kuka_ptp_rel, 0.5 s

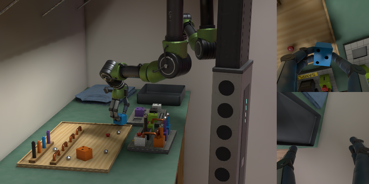R joints 51 -17 131 0 -106 -1, 319 -512 1095, 48 -57 -67, 43 -51 74, 126, tips 0 -75 146, 12 74 147, -12 74 147. L joints -15 -9 93 40 -82 90, 376 69 892, 1 1 -100, -18 -98 -1, 35, tips 0 26 145, 12 -26 146, -12 -26 146. Torso joints 821. Base. Camera -454 1718 1481, 39 -88 -25, -91 -41 0

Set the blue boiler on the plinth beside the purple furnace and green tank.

L: PTP_REL {A1 -4.99, A2 4.88, A3 -4.41, A4 -5.75, A5 -16.27, A6 -24.03}
L: GRIP(19.7)
